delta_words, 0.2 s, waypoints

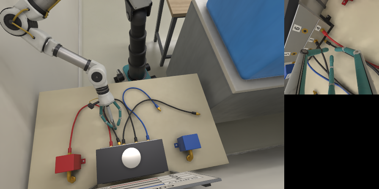R -109 803 166, 22 73 -64, -24 68 69, 25, tips 0 -19 199, 17 10 199, -17 10 200. Base. Camera 1716, 4 91 40, 100 -5 0

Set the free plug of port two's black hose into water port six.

R right 3 down 16 near 22t500500500i500500500m500500500
